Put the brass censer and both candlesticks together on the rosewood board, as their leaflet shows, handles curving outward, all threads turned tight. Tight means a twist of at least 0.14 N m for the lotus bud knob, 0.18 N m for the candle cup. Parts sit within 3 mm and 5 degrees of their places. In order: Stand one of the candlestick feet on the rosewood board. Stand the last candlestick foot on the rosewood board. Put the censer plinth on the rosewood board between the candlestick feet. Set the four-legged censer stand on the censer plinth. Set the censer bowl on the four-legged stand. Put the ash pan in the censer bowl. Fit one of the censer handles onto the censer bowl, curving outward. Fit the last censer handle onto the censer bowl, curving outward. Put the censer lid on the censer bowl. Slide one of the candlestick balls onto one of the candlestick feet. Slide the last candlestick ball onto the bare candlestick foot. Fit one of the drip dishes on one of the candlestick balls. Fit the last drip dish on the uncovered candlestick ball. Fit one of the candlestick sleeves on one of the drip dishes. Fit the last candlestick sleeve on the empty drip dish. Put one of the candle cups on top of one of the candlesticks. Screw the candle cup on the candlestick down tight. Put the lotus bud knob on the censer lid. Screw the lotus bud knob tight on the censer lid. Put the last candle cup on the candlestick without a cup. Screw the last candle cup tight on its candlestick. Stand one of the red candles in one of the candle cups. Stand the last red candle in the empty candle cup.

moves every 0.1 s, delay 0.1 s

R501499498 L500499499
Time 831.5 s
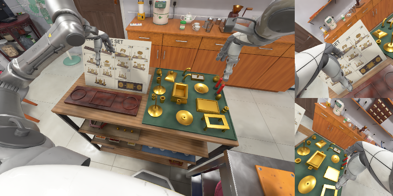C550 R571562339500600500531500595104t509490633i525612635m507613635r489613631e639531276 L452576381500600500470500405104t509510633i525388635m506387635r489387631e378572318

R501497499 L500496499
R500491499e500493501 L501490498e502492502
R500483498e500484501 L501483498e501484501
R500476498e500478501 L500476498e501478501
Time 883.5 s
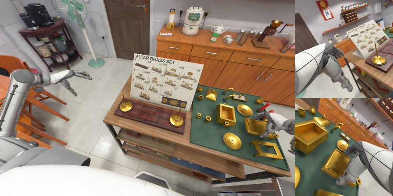C550 R655646319500600502531498595084t510499634i526600635m507600635r489547560e657556215 L409617370544589512444537426104t509510633i525388635m506387635r489387631e372610264

Rt500528500
Rt500528500
R499496499t500528500
R499486499t500528500
R499474499t500528500
R499460499t500528500
R498450499t500528500
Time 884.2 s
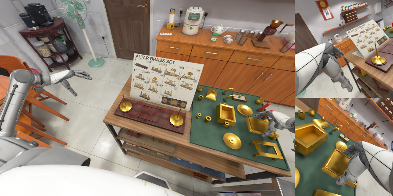C550 R654641319500600502531498595084t510499634i526600635m507600635r489547560e657553215 L409617370544589512444537426104t509510633i525388635m506387635r489387631e372610264

R494444499t500528500
R487445501t500528499
R473455504t500528499
R459467507t500528500
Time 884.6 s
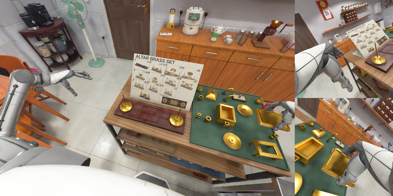C550 R652620320500600503531497595084t510499634i526600635m507600635r489547560e656539212 L409617370544589512444537426104t509510633i525388635m506387635r489387631e372610264

R449481509500500500500t500528500
R446491510t499528500e502515525
R445496510t499528500e502519530
R445498510t499528500e501522536 Le500499501
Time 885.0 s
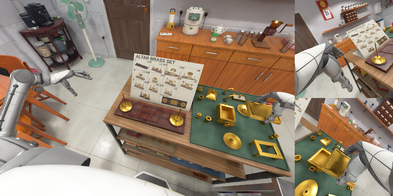C550 R633611324501600503532497595084t510499634i526600635m507600635r489547560e657540217 L409617370544589512445537426104t509510633i525388635m506387635r489387631e372610264

R444499510t499528500e499525541
R444499510t499528500e496528543
R444498510t499528499e492527548
R445498509t499528499e487526552
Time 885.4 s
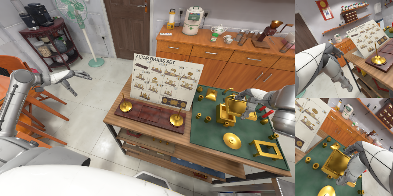C550 R609612328501600503531497595084t510499634i526600635m507600635r489547560e657551233 L409617370544589512444537426104t509510633i525388635m506387635r489387631e372610264

R445498509t499528500e483524554
R445499510t499528500e479523555
R445499510499500500500t499528500e474520557
R445498509t499528500e471518555
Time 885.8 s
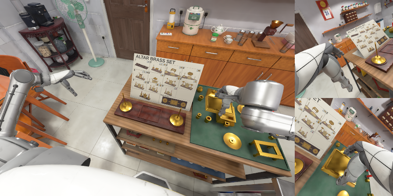C550 R586611333501600502532497595084t510499634i526600635m507600635r489547560e650562255 L409617370544589512444537426104t509510633i525388635m506387635r489387631e372609264

R445498509t499528499e467516553
R445498509t499528499e462516551
R446498509t499528500e459513548
R446498509500500501500t499528500e456510545
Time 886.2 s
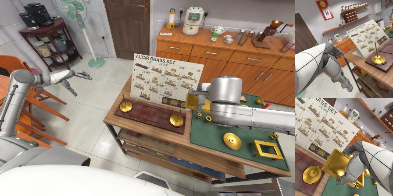C550 R562612338501600502532498595084t510499634i526600635m507600635r489547560e636570278 L410617370544589512445537426104t509510633i525388635m506387635r489387631e372610264

R446499509t499528500e455508541
R445498509t499528499e453496541
R445497509t499528499e453477541
R446498509t499528499e452463539
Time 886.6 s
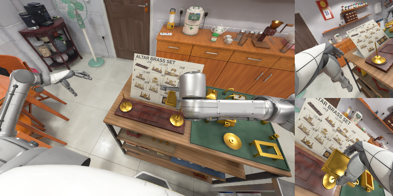C550 R539612342500600501532499595084t510499634i526600635m507600635r489547560e617572296 L410617370544589512445537426104t509510633i525388635m506387635r489387631e373609263

R448502509t499528500e452470532
R451507508t499528500e451489524
R460516506t499528500e459505515
R471524505t499528500
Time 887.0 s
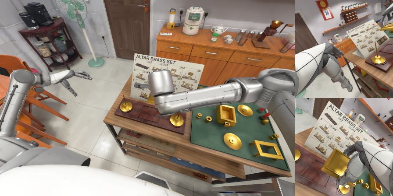C550 R516614347501600501532499595084t510499634i526599635m507600635r489547560e597561310 L410617370544589512445537426104t509510633i525388635m506387635r489387631e373610263

R484531503t499528499
R492535500t498528499
R498536499t498528499e494522496
R500537499t498528500e496521495
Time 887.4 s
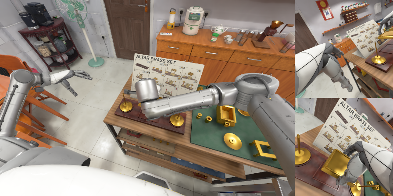C550 R507627349501600501532499595084t510499634i526600635m507600635r489547560e587569312 L410617370544589512445537426104t509510633i525388635m506387635r489387631e373609263

R502537499t498528500e497521494
R502535498t498528500e497520494
R502528498t498528499e497516495
R502519499t498528499e498511496
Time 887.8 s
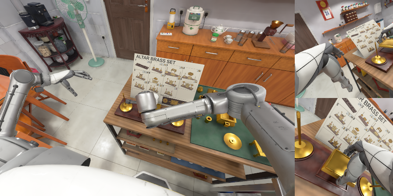C550 R507643349501600501532499595084t510499634i526599635m507600635r489547560e585578310 L410617370544589512445537426104t509510633i525388635m506387635r489387631e373610263

R502510499t498528499e499506498
R502503498t498528500
R501500498t498528500
Rt498528500
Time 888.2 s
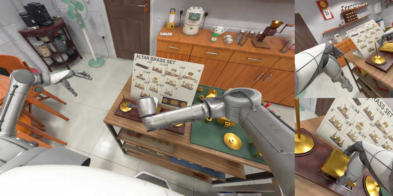C550 R507649349500600501532499595084t510499634i526599635m507600635r489547560e585581308 L410617370544589512445537426104t509510633i525388635m506387635r489387631e373610263

R501498499t498528499
Rt498528499
Rt498528499
Rt498528499
Rt498528500
Rt498528500
Rt498528500
Rt498528499
Rt498528499
R501497498t498528499
Rt498528499
Rt498528499
Rt498528500
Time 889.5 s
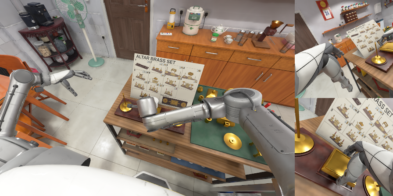C550 R507649349500600502532499595084t510499634i526599635m507600635r489547560e585581308 L410617370544589512445537426104t509510633i525388635m506387635r489387631e373610263

Rt498528500
R501499498501501499500t498528500
R501500496t497528499
R500502496501500499500t497528499
R500502497t497528499
R500502498t497528499
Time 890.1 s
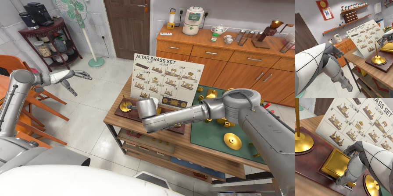C550 R507650348501600503533497595084t510499634i526599635m507600635r489547560e585582308 L410617370544589512445537426104t509510633i525388635m506387635r489387631e373610263

R501502499t497528499
R501501499t497528499
Rt497528500
R501499499t497528500
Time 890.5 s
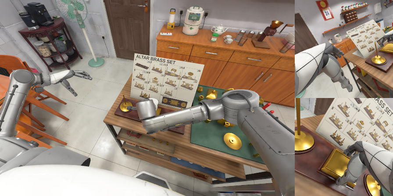C550 R507651348502600503532497595084t510499634i526599635m507600635r489547560e584583308 L410617370544589512445538426104t509510633i525388635m506387635r489387631e373610264

Rt497528500
Rt497528500
Rt497528500i500487501
Rt497528500
Rt497528499m499487499
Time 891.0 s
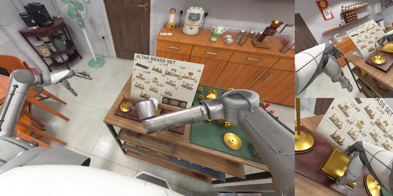C550 R507651348502600503532497595084t510499634i527599636m507600635r489547560e584582308 L410617370544589512445538426104t509510633i525388635m506387635r489387631e373610264

Rt497528499
R500500499t498514501i499493501m500494500
Rt500500501i499500500m500499500
R501500498t500499500i500501500m500501500
hold
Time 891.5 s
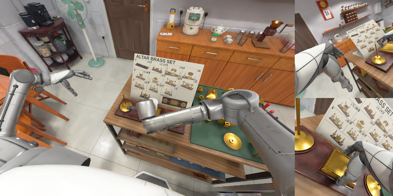C550 R507651348502600502532497595086t510497634i526600636m508600635r489547560e584583308 L410617370544589512445537426104t509510633i525388635m506387635r489387631e373610264

Rt500499500i501501500m500501500
Ri500501500m500501500
Rt499495500i500506500m500506500
Ri499506500m500507500r500498505
Rt499497500r500497507
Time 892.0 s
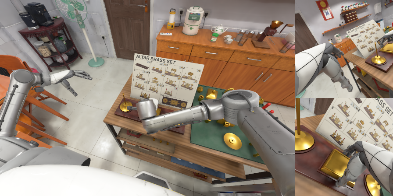C550 R507652348502600502532497595095t509493634i527605636m508604635r489547560e585583308 L410617370544589512445538426104t509510633i525388635m506387635r489387631e373610264

Rt500501500m499502500r500497507
R500495499t500502500r500499506
R500488499t500503500
R501483499r500500503
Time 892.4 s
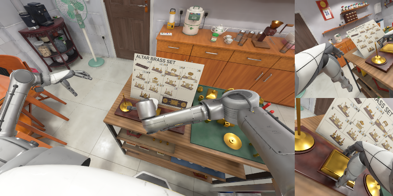C550 R507650348502600503532497595098t509494634i526607636m507608635r489543569e584582308 L410617370544589512445538426104t509510633i525388635m506387635r489387631e373610264

R501482499e501489504
R501485499e500490504
R501491499e499495502
R500495499e499498501
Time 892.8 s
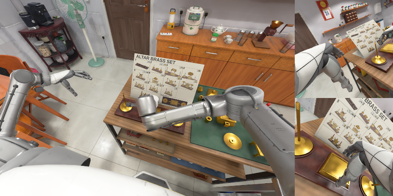C550 R507644348502600503532497595097t509495634i526607636m507608635r489543571e585579309 L410617370544589512445538426104t509510633i525388635m506387635r489387631e373609264

Re498499501
hold
hold
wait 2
R501489498t501504500i500498500m500496500
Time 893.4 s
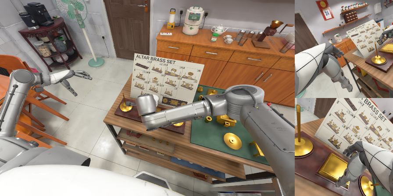C550 R507643348502600503532497595097t509495634i526607636m507608635r489543571e585578310 L410617370544589512445538426104t509510633i525388635m506387635r489387631e373609264

R503477498i499499500m500498500
R509465496t500512502i499495501m500494501r500500498e510479504
R516458492t500501500i500499500m500498500r499500500
R529464487500499500500t500504500i500499500m500497500r499500500
